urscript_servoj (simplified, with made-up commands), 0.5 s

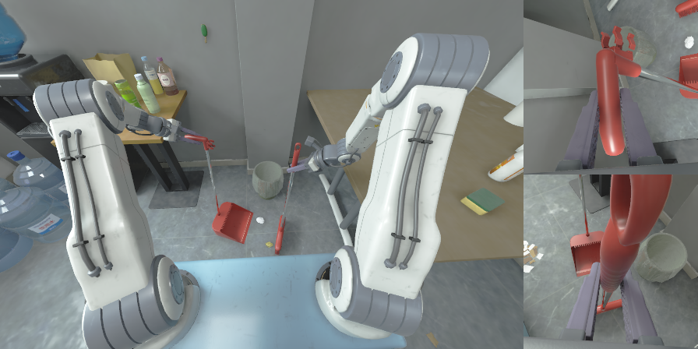R joints 17 36 122 86 41 31, 728 -156 747, 41 55 -72, 81 -59 1, 21. L joints 22 51 78 58 53 7, 879 245 795, 44 -56 -70, -75 20 -63, 22. Torso joints 537. Camera 238 -4 1276, 66 -4 -75, -5 -100 0
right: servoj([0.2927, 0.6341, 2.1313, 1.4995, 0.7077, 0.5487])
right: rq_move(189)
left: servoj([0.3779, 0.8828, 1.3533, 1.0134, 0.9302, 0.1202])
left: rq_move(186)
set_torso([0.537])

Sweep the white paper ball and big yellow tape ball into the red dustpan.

right: servoj([-0.0060, 0.7081, 1.9889, 1.6875, 0.5785, 0.6640])
right: rq_move(254)
left: servoj([0.3771, 0.8785, 1.3596, 1.0158, 0.9230, 0.1109])
left: rq_move(217)
